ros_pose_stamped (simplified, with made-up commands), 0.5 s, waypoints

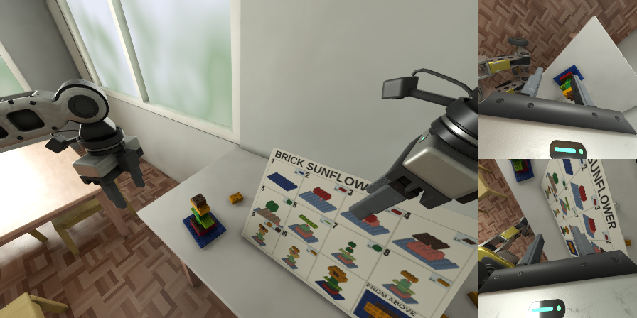R 329 -168 1061, 23 24 -94, 72 -69 0, 56. L 383 292 969, 1 0 -100, 100 -5 1, 55. Base. Camera 128 10 1258, 82 9 -57, 11 -99 0
right_pose: {position: {x: 0.3292, y: -0.1681, z: 1.0606}, orientation: {x: -0.907, y: -0.387, z: -0.155, w: 0.066}}
right_gripper: {position: 0.0560}
left_pose: {position: {x: 0.3827, y: 0.2919, z: 0.9693}, orientation: {x: 0.725, y: 0.689, z: 0.002, w: 0.002}}
left_gripper: {position: 0.0550}
base: {forward: 0.0000, left: 0.0000, turn_left: 0.000}

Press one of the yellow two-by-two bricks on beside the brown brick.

right_pose: {position: {x: 0.2851, y: -0.2827, z: 1.0663}, orientation: {x: -0.905, y: -0.381, z: -0.171, w: 0.073}}
left_pose: {position: {x: 0.3826, y: 0.2920, z: 0.9692}, orientation: {x: 0.725, y: 0.689, z: 0.003, w: 0.001}}
